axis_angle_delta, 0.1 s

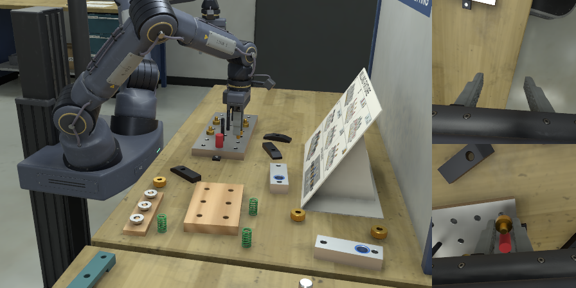R 445 21 88, 0 -1 -100, 0 -100 1, 24. L 241 459 223, 0 0 -100, -99 -15 1, 61. Base. Camera 695 -1230 559, -23 90 -38, 97 25 1

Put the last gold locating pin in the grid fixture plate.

right position: -0.8 5.8 -0.2; rotation: 0.89 -0.42 0.18 0.3; gripper: 1.2
left position: 0.0 0.0 0.0; rotation: -1.00 0.07 -0.02 0.1
